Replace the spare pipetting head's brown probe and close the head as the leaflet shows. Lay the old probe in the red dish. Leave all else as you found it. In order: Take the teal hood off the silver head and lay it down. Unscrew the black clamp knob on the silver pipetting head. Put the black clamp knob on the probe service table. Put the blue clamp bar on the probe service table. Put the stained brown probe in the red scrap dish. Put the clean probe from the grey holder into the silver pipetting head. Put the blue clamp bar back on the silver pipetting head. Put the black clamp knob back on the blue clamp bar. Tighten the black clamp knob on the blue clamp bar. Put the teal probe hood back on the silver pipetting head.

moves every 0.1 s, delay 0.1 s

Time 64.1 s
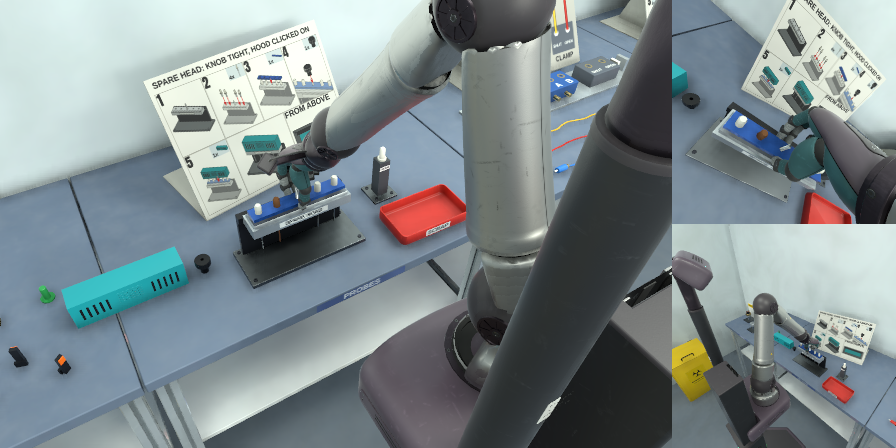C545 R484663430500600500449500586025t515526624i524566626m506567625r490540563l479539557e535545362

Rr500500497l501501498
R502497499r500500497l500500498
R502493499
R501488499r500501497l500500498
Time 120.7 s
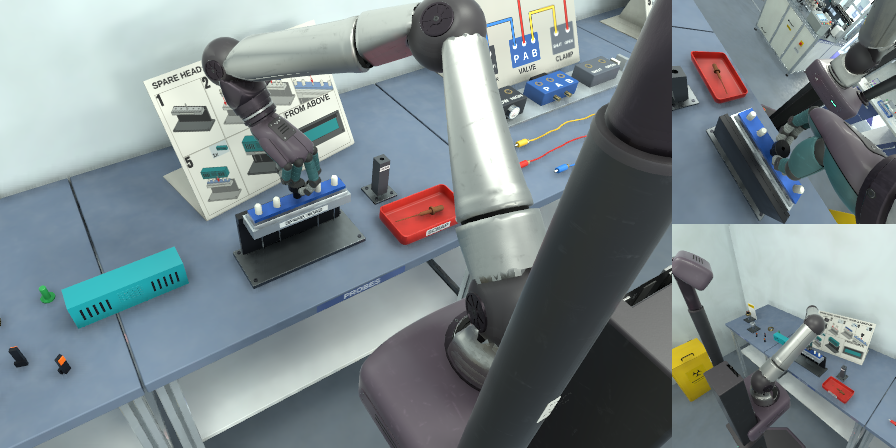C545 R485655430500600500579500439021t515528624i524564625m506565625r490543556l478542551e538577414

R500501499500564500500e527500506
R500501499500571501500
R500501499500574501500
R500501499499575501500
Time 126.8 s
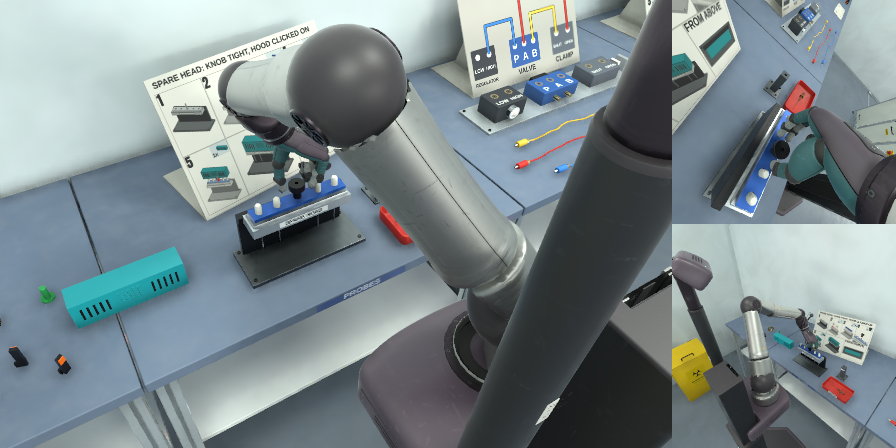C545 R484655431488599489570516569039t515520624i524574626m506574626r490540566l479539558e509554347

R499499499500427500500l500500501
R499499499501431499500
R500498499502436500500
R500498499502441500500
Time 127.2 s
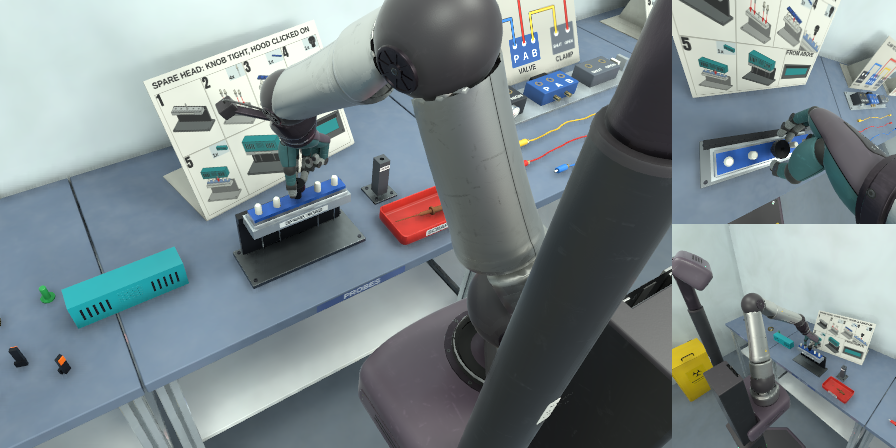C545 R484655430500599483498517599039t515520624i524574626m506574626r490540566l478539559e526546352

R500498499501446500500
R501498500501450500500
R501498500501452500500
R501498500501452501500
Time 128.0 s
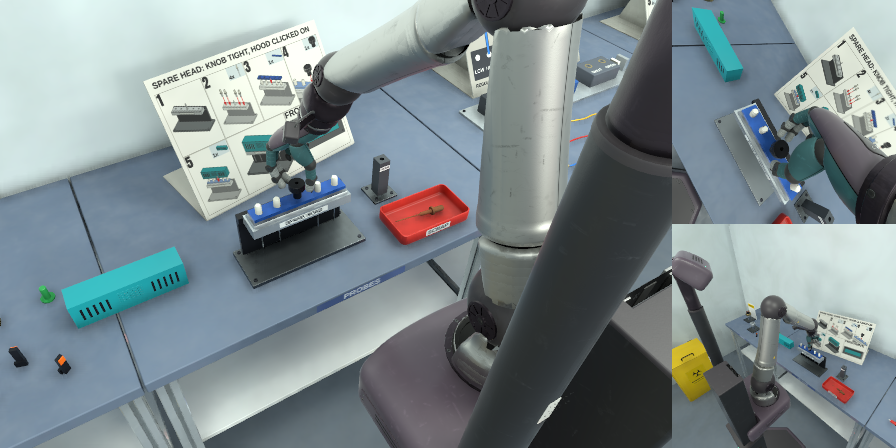C545 R484655430516599495407517534039t515520624i524574626m506574626r490540566l478539559e545545371

R501499498500431501500
R501499498500428501500
R502499498499427501500
R503499498499427501500
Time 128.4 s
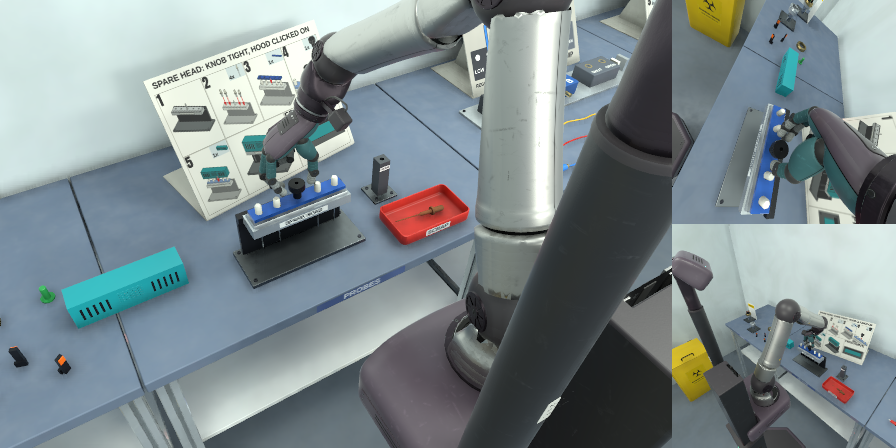C545 R484655430514599508412516455039t515520624i524574626m506574626r490540566l478539559e547551385

R503500499499427501500
R503500499498427500500
R503501500498427500500
R503501500497427499500
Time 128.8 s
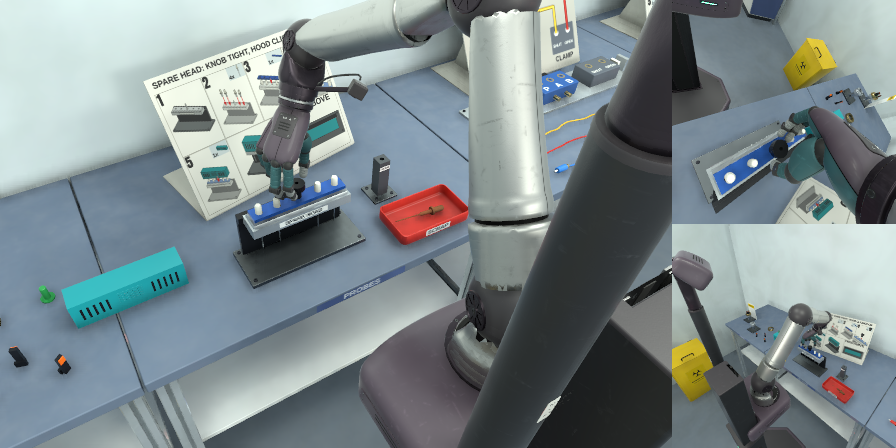C545 R484655430503599514477514404039t515520624i524574626m506574626r490540566l478539559e543559397

R503501500497428499500e475520516
R502500500497431498500
R502500501498442498500
R501500501499453498500
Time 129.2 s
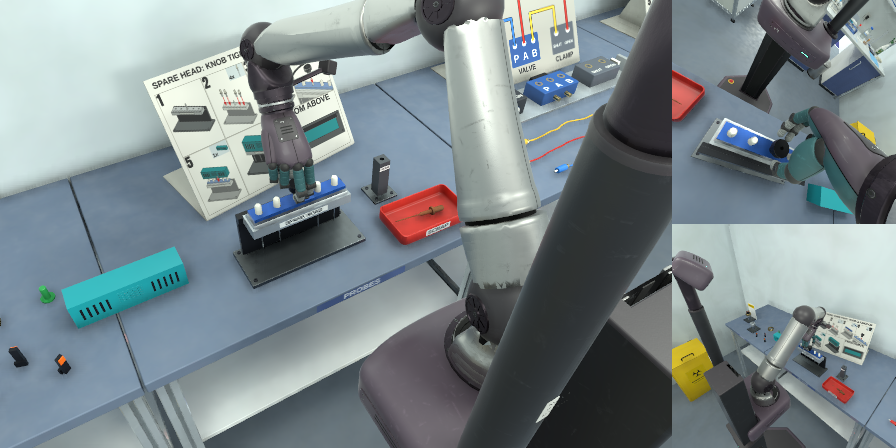C545 R484655430493599509553512416039t515520624i524574626m506574626r490540566l478539559e536564401

R502500500499461498500e494506505
R502500499499466498500e507514517
R502500500499470498500e518523529
R501499501500479499500e519524529
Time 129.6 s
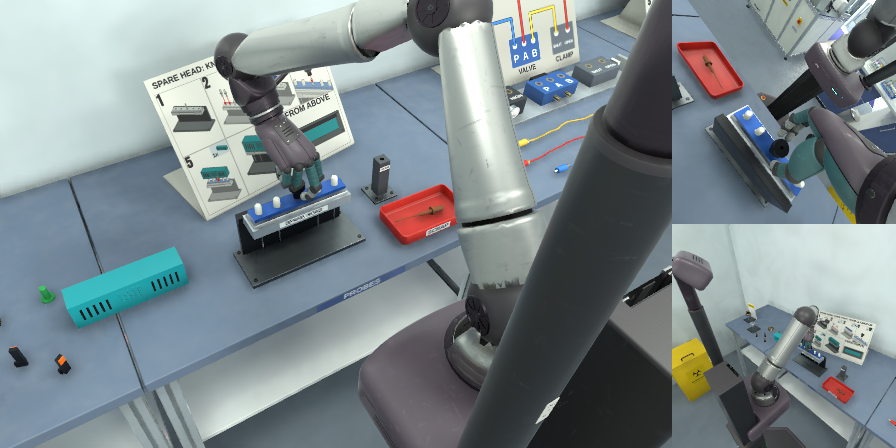C545 R484655430492600504584509447039t515520624i524574626m506574626r490540566l478539559e537568406

R501499501
R501499500501496500500
hold
hold
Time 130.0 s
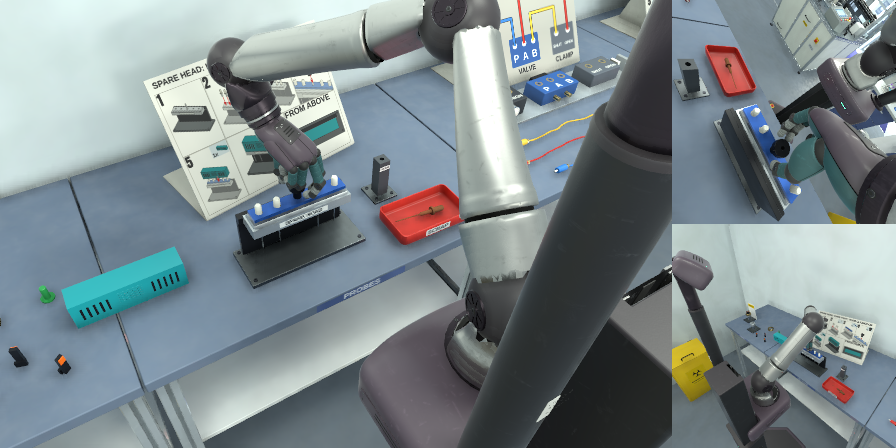C545 R484655430492600504589509455039t515520624i524574626m506574626r490540566l478539559e540572410

Rt500502500i500498500m500498500
Rt500505500i500494500m500494500
Rt500505500
Rt500505500i500494500m500494500
Rt500504500i500494500m500494500
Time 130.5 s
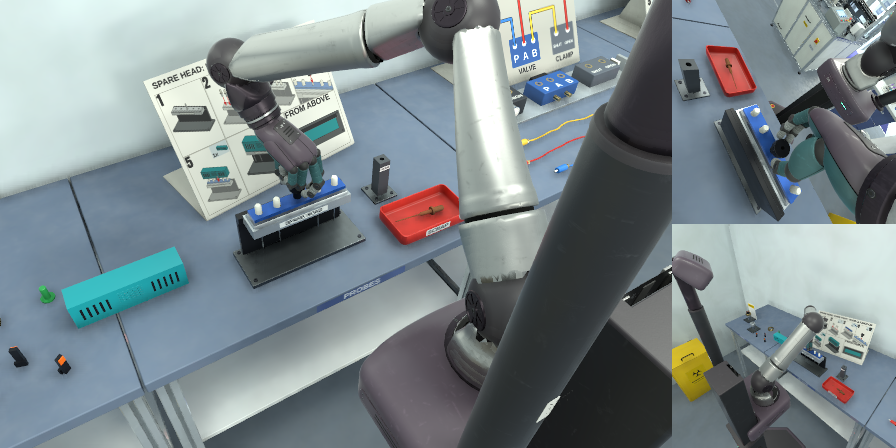C545 R484655430492600504589509455029t515525624i524568626m506568626r490540566l478539559e540572410

Rt500504500i499494500m500494500
Rt500505500i499499500m500500499
Rt500504499i499496499m500497499
Rt501510497i499493498m500494497r500500498l501500498
Rt502515496i499490497m500490497r500500497
Rt502515496i499490497l501500497
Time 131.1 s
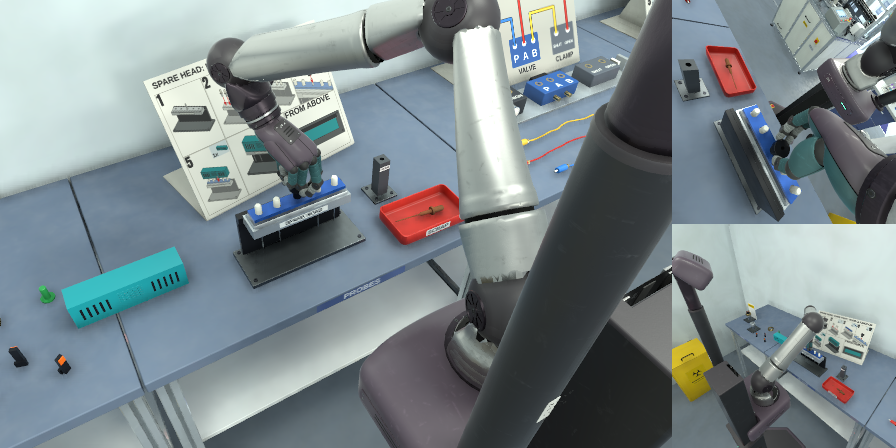C545 R484655430492600504589509455023t515528624i524566626m506566626r490540565l479539558e540572410

R501499500500505500500r500500497
R501499500500513500500r500500497l500500498
R500499499500529500500r500500497l500500498
R500499499500546501500
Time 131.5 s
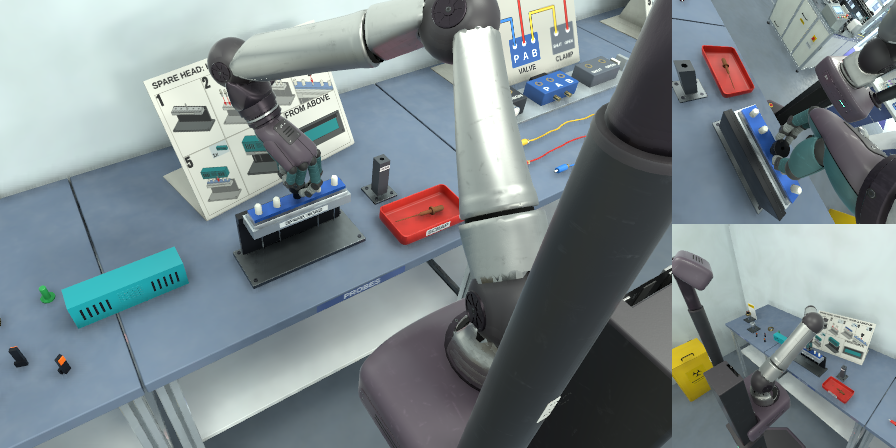C545 R484655430493600505585509447022t514528624i525565626m506565626r491540561l479539555e540572411

R500499499500560501500r500500497l500501498
R500499499500569501500
R500499500500573500500r500501497l500501498
R500499500500574500500
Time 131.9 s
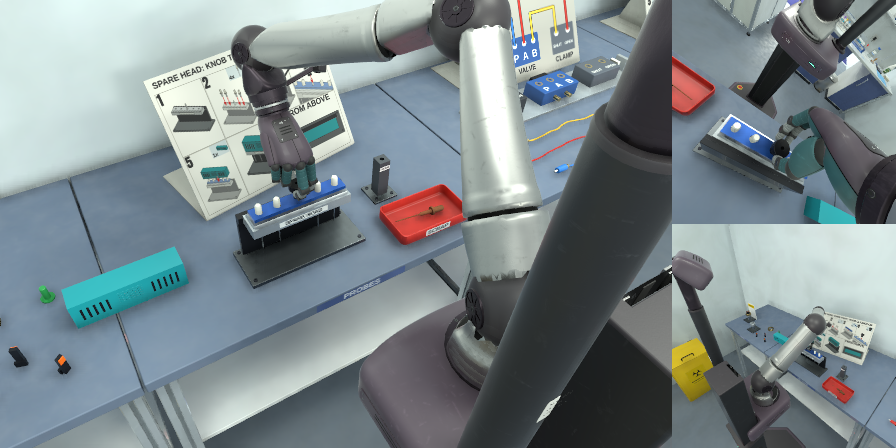C545 R484655430497600509531509405021t514528624i525565626m506565626r491540558l479540553e547570410

R500499500499574501500
R500499500500575501500r499501499l500501499
R500499500500575501500
R500499500500575501500
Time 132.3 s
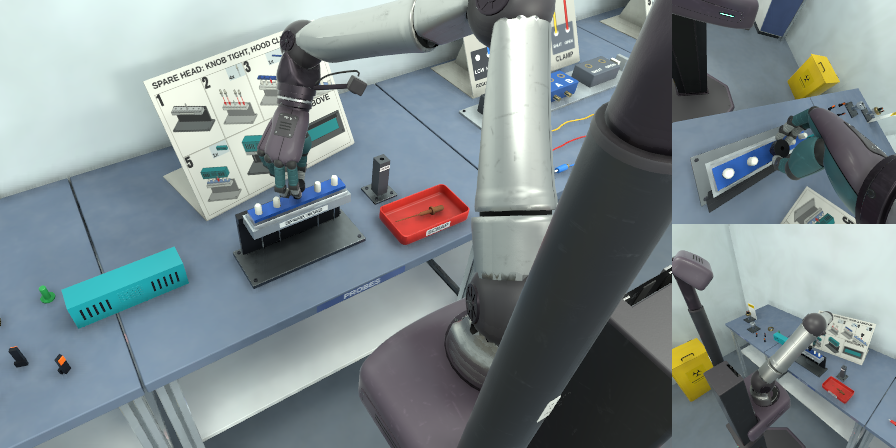C545 R484655430506600508447509416021t515528624i525565626m506564626r490541557l478541552e557561402

R500499500500575501500m499493497r500502499
R501499500500575501500
R501499500501572501500
R501500500501568500500
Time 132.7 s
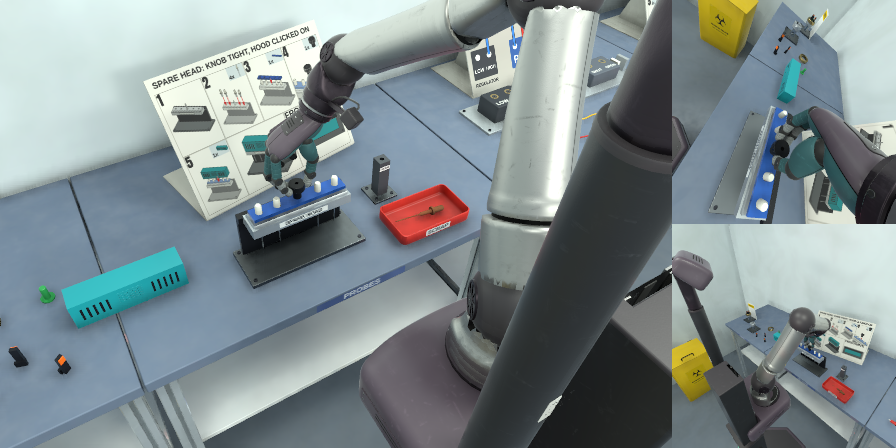C545 R484655430509600500401509488021t514528624i525565626m505564625r490543556l478542551e558550385

R501500500501562500500
R501499500501552501500
R502499500501542501500
R502499500501536500500
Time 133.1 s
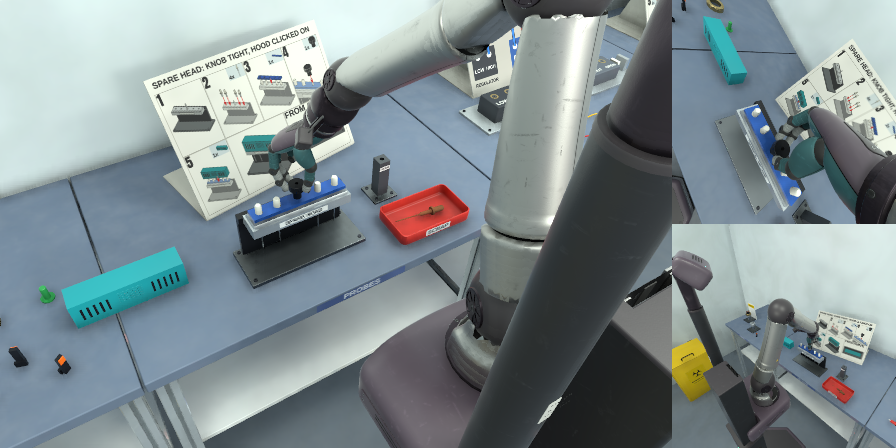C545 R484656430508600494417510555021t514528624i525564625m505564625r490543556l478542551e549544369

R501499499501534500500
R501499499501533500500e474499473
R501499499501533500500t503516495m501494498
R501499500500533500500
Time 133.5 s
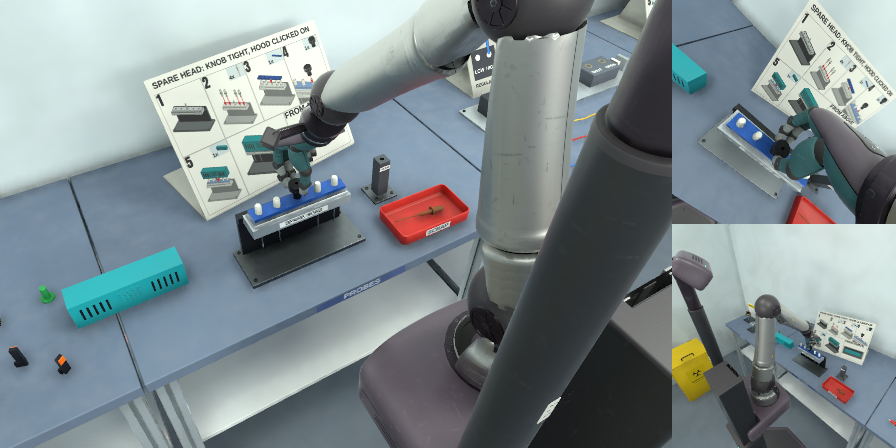C545 R484656430505600492445509583021t514528624i525564625m505564625r490543556l478542551e540543360

R501499500500533500500
R501499500500538500500
R501499499501548499500
R501499500501559499500
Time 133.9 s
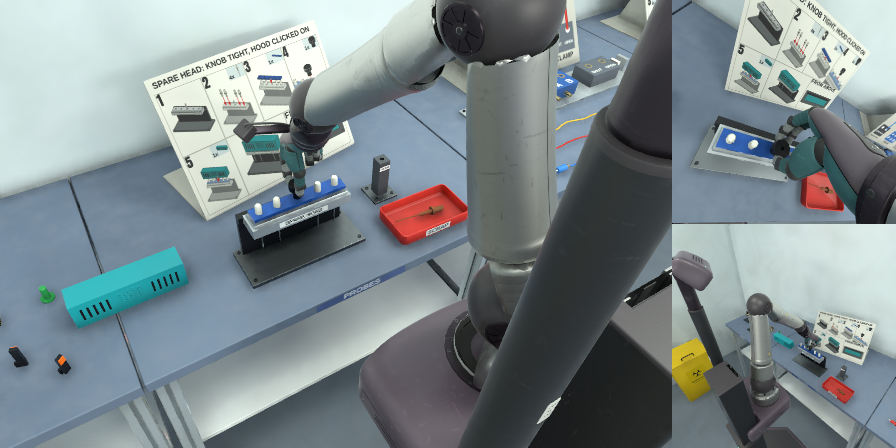C545 R484656430501600490484510598021t514528624i525565626m506564625r490543556l478542551e530545353

R501499500501567499500
R502499499500572499500t505515496
R501499499500574499500
R501499499500574499500
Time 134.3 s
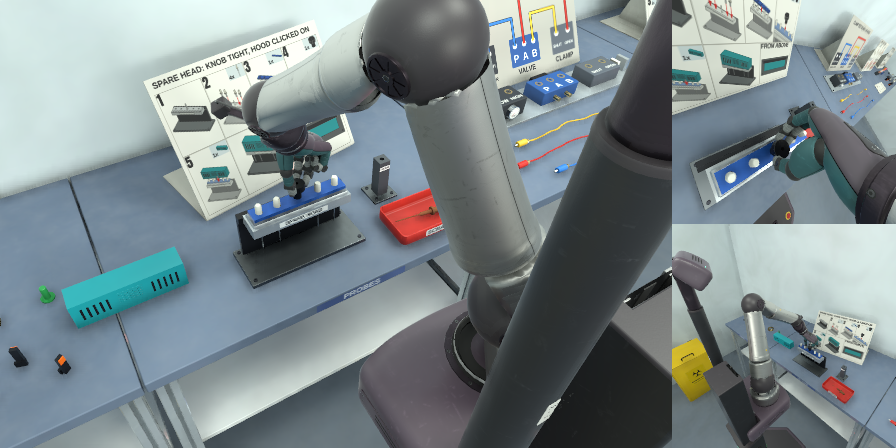C545 R485656430494600493559509581021t514528624i525564625m506564625r490543556l478542551e513552350

R501499499500574500500
R501499499499574500500
R501499499499574500500
R500500499498574501500
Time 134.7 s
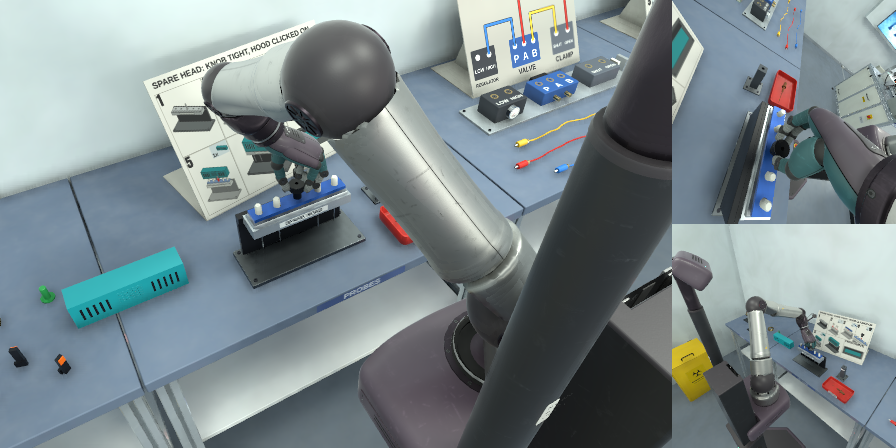C545 R485656430491600501599509506021t514528624i525565626m506564625r490543556l478542551e499564357

R500500499499572501500
R500499499499566501500
R500499500499553501500
R501499500498537501500
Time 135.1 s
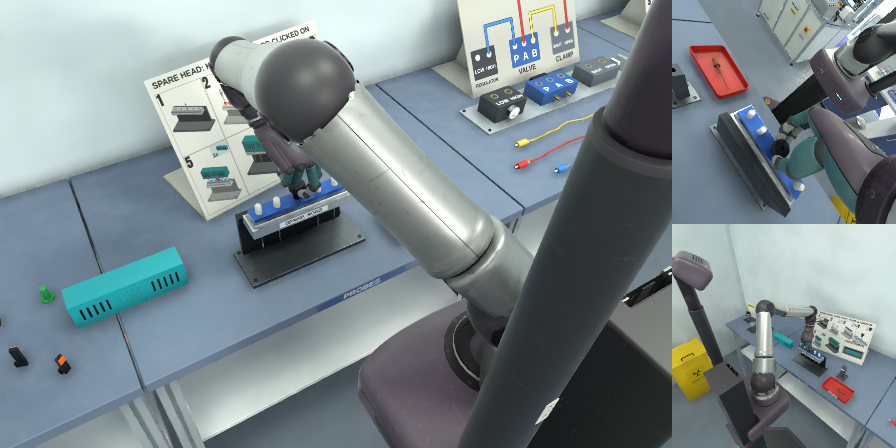C545 R484656430494600508572509431021t515528624i525565626m506565625r490543556l478542551e495570367

R501499500498521501500
hold
hold
R502499500500501501500
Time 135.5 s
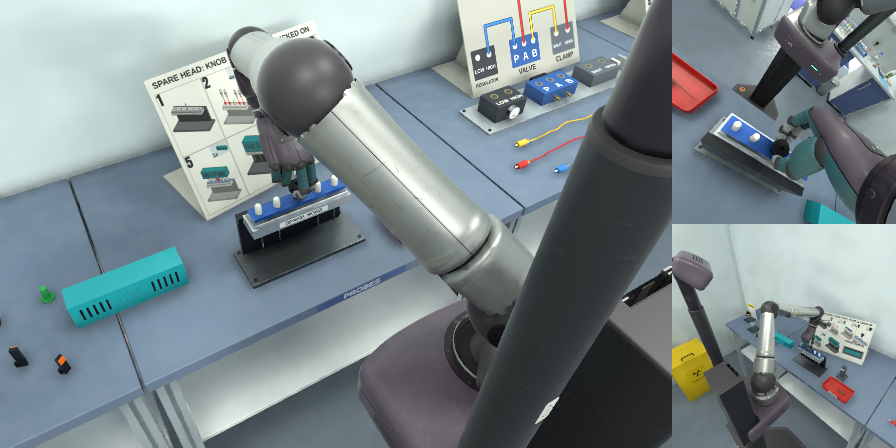C545 R484656430496600507552508415021t515528624i525565626m506564625r490543556l478542551e495571370

hold
hold
R501499500500499500500i497491497m499494498
R501499500500491501500t502507498i499495499m500497499
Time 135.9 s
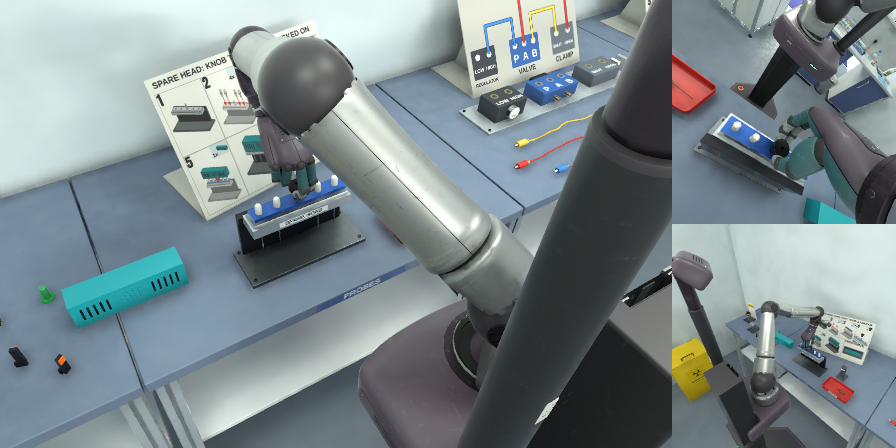C545 R484656430496600508552509415021t515528624i525565626m506564625r490543556l478542551e495571370

R502499500501481501500t500499500i501500500m501500500
R502499500501464502500t500497500i501502500m501502500
R502499500502448502500t499496500i500504500m500504500
R502498501501436502500t500492500i499508500m500509500r500499502l500499501
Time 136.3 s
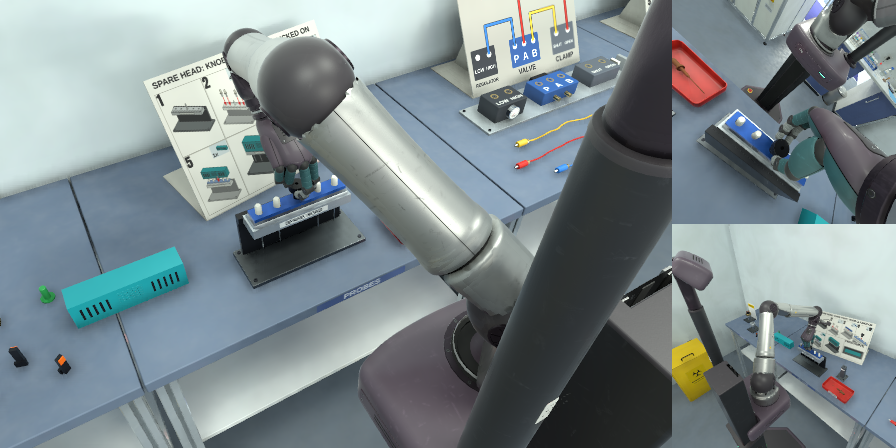C545 R484656430492599507573510432026t516526624i526567626m507567626r490543556l478542551e496569366

R502498501501430502500t500494500m500508499r500499504l501497503
R502497501501427502500i499503499m500505499r500497505l500498505
R501498500500426503500m500501500r500499506l500499503
R501498500500426502500m500499500l500500502
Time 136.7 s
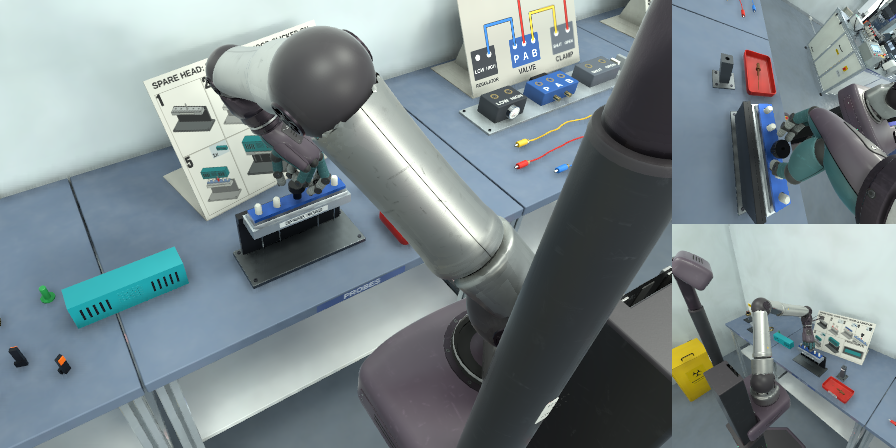C545 R484655431486599499599514508039t515520624i524574625m506575625r490540560l478539555e504559356

R500499500500426502500r500500504l501500502
R500499500500425501500t500501500m500499500
R499499499500426501500r500500502l500500502
R499499499500429500500l500500502
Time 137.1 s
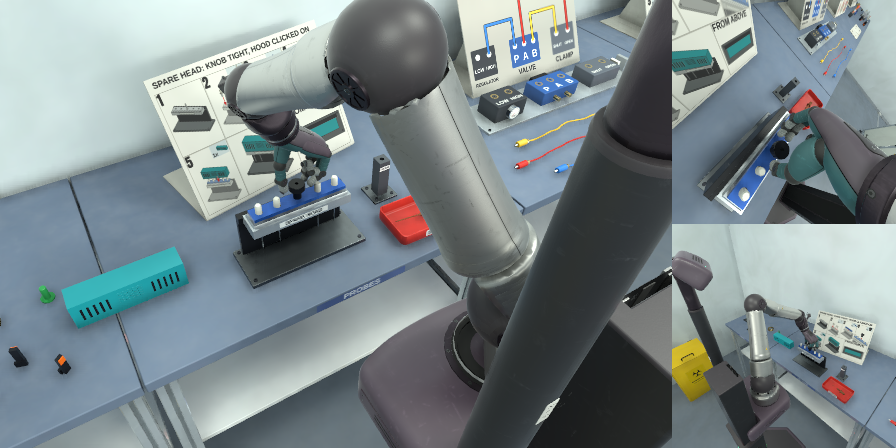C545 R484655431491599486556516581038t516520624i524573625m507574625r490540565l479539557e519549352

R500499499501432501500
R500499499501439501500
R500499499501446501500
R500498499501452501500
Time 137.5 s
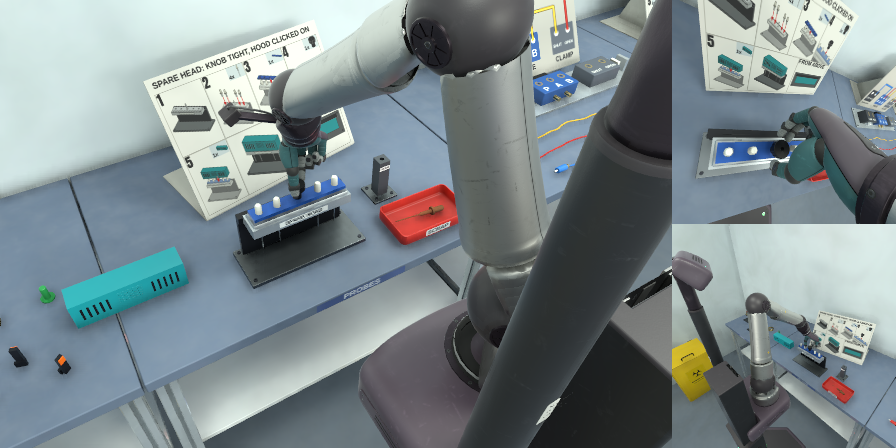C545 R484655430503599484482517597038t516521624i524573625m507573625r490541566l479539559e533544357

R501498500501455501500
R501499500500456501500
R501499499500456501500
R501499499500454501500
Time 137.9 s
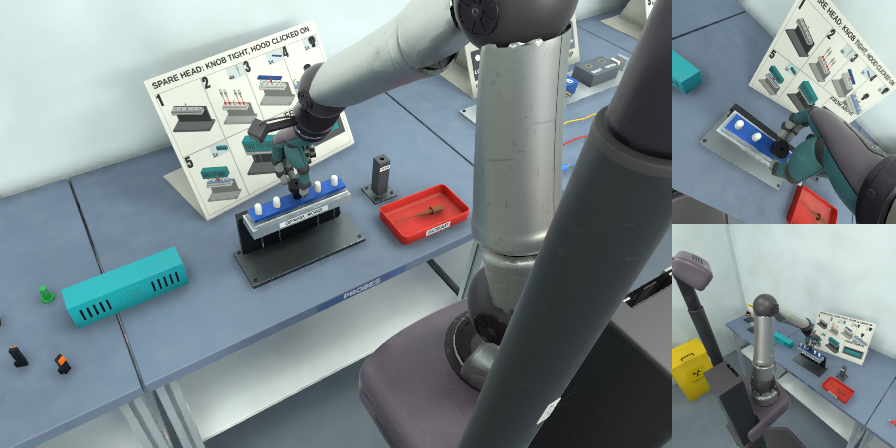C545 R484655430512599488434517574038t516521624i524573625m507573625r490541566l479539559e542544365

R500498499499449501500
R500499498499443501500
R500499498499437502500
R500499498499432502500
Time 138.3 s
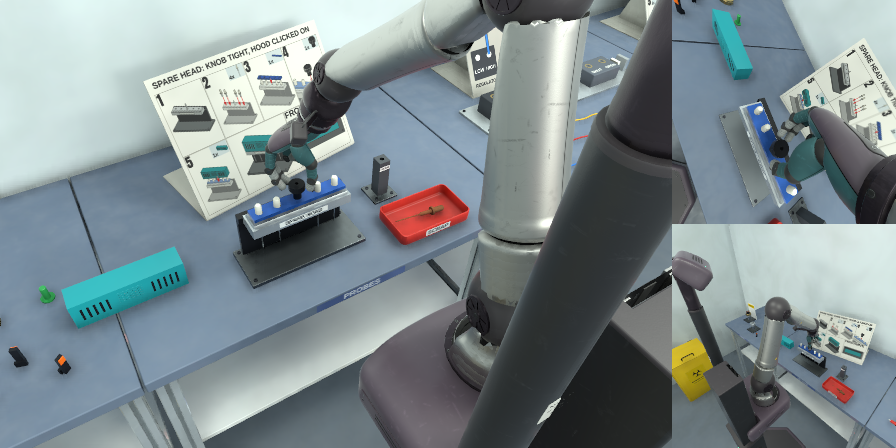C545 R484655430517598497404517522038t516521624i524573625m507573625r490541566l479539559e549547377

R501498498498428502500
R502499498498426501500e499525546
R503499498498426501500
R503500498498426501500
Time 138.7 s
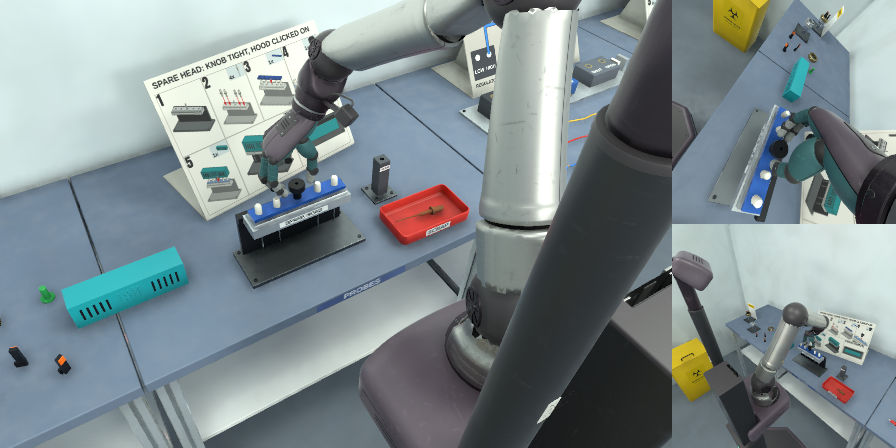C545 R484655430513599510420516442038t516521624i524573625m507573625r490541566l479539559e550555393

R503500498498426500500
R503501499497426500500
R502501499497426499500
R502501500496426498500
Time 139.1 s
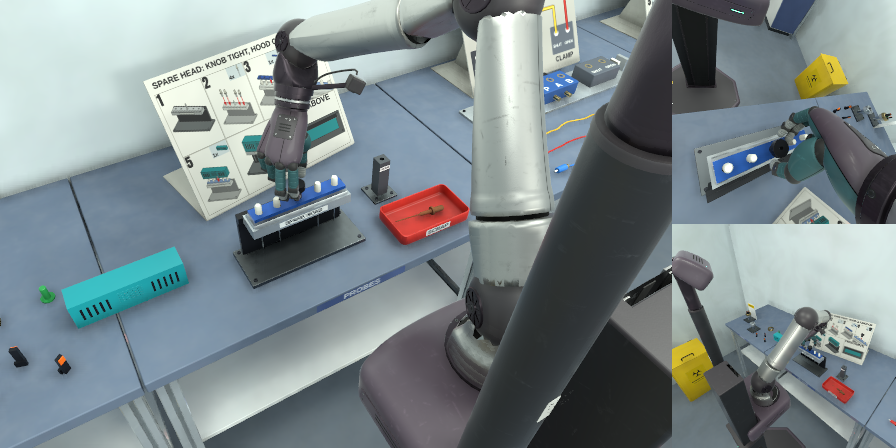C545 R484655430500599514494514401038t516521624i524573625m507573625r490541566l479539559e545564403

R502500500497428497500
R502500500497431497500
R501500500498442497500e486508504
R501500499498456497500e500515514
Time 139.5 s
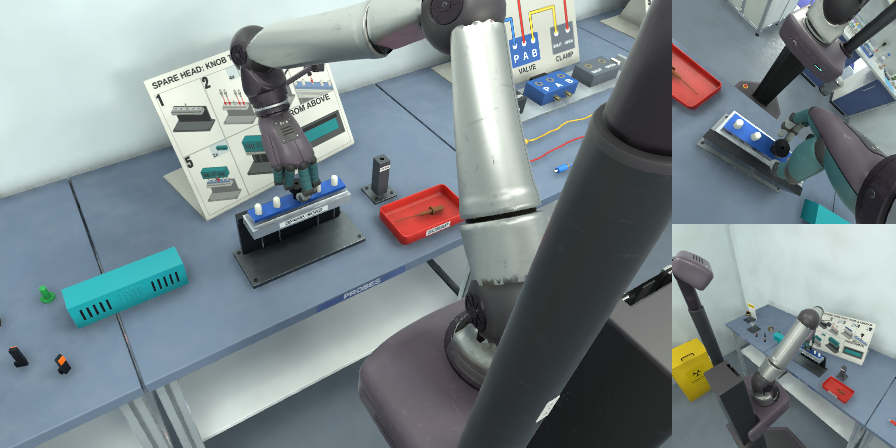C545 R484655430492599507571511430038t516521624i524573625m507573625r490541566l479539559e538568406

R501500499500473498500e508517518
R502500500
hold
hold
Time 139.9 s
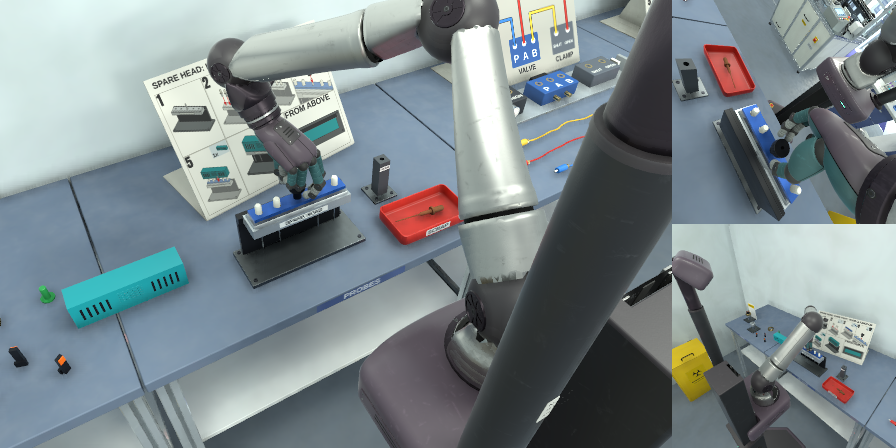C545 R484656430492600504589509455038t516521624i524573625m507573625r490541566l479539559e540572411

hold
Rt499504500i500496500m500495500
hold
Rt500504500m500495500
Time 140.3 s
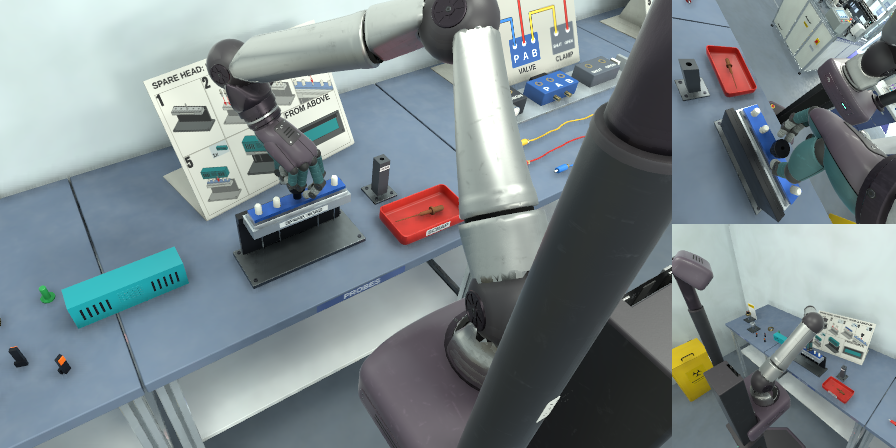C545 R484656430492600504589509456032t515523624i524570625m506570625r490541566l479539559e540572411

Rt500504500i500496500m500495500
Rt500504500m500495500
Rt500504500i500496500m500495500
Rt500499500i500496501m500500499
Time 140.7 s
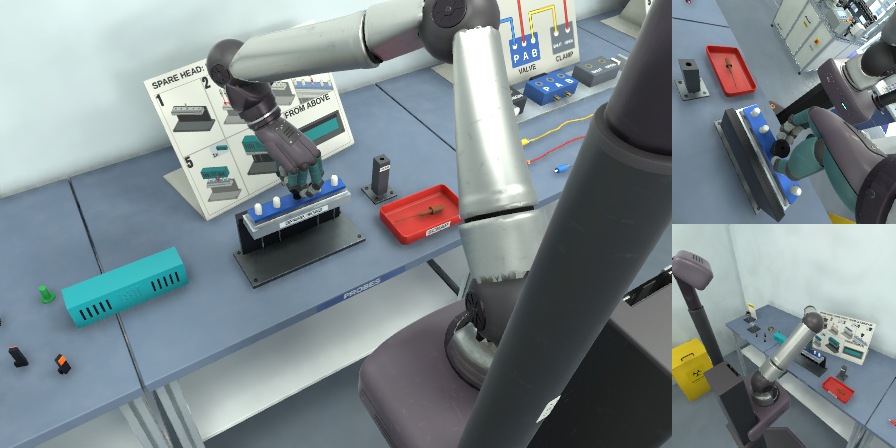C545 R484656430492600504589509455025t515526624i524566625m507566626r490541566l479539559e540572411

Rm500501500
Rt500502500i499500500m500498500
Rt500509499i499498499m500495499r500500499
Rt501512498i499496498m499493498r500500497l501500497
hold
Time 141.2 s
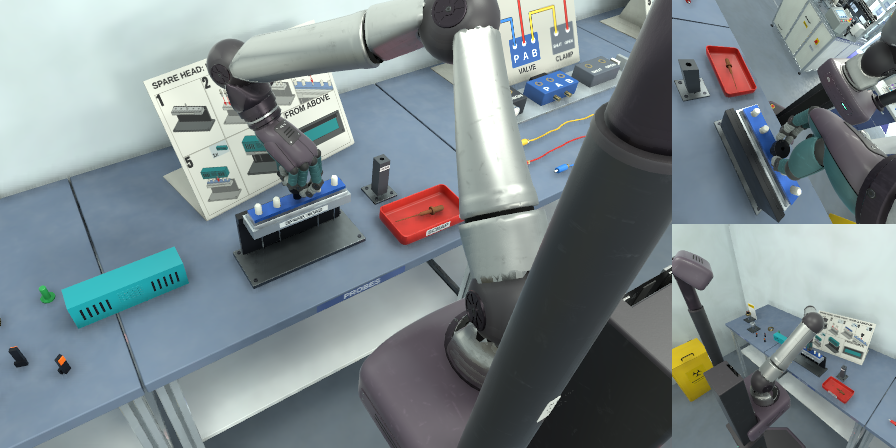C545 R484656430492600504589509455023t515528625i524565625m506566626r490541565l479539558e540572411

R501499499500502500500t501511497i499495498m500493497r500500497
R501499499500510500500r500500497l501500498
R501499499500522500500l500500498
R500499499500540500500t500510497r500500497l500500498
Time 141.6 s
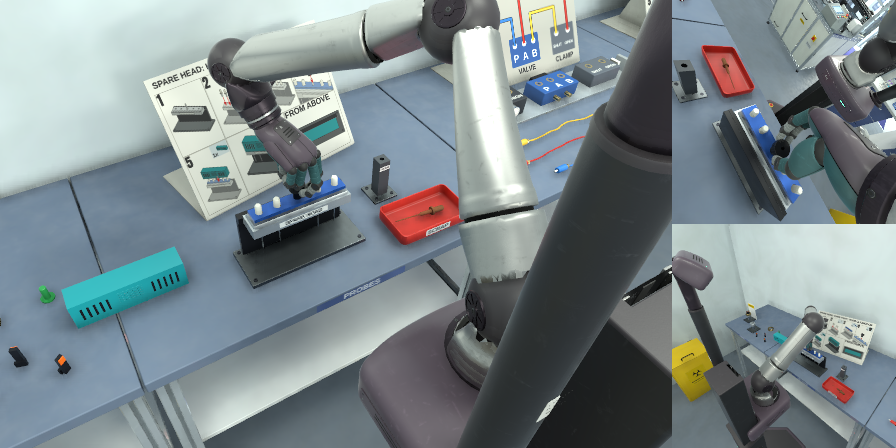C545 R484656430493600505584509446022t515528624i523565625m507565625r490540561l479539555e540572411

R500499499500555501500r500500497l500500498
R500499499500566501500
R500499499500571501500r500501498l500501498
R500499499499573500500t501511497m499493498
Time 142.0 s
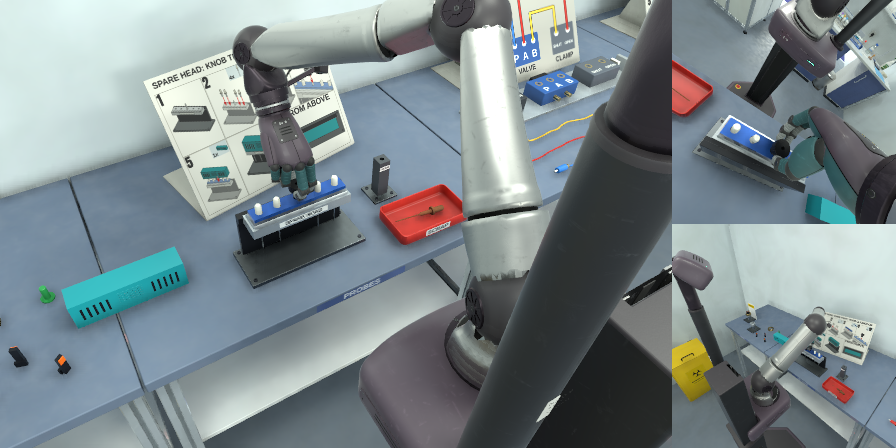C545 R484656430498600509528509404022t515528624i523565625m507565625r491540558l479539553e546571411

R499499500499573500500t501513497r499501498
R499499500500574501500t501514496i499495499m499492497r499501499l500501499
R499499500500574501500t501515496i499494499r499501499
R500499500500574501500r500501499l500501499
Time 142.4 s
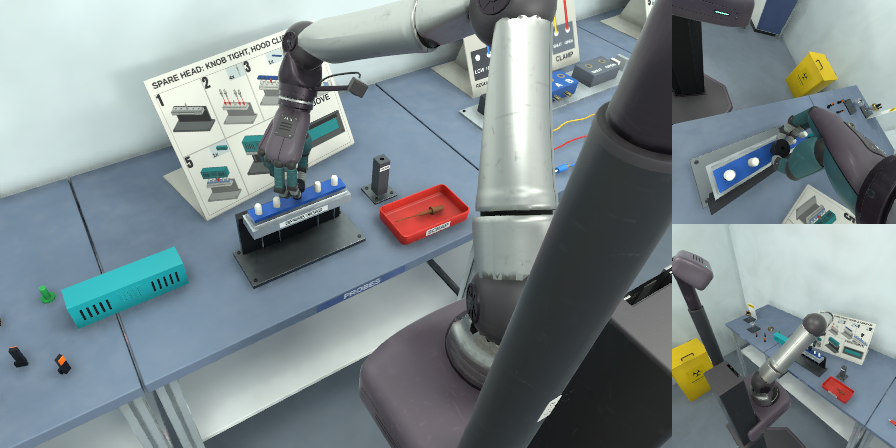C545 R484656430506600507444509417022t515528624i523565625m506565625r490542557l478541551e556562403

R500499500500574501500m500492497r500501499
R500499501500574500500t500512497i500496499m500493498r500501499
R500499501501573500500
R501499501501569500500t501514496
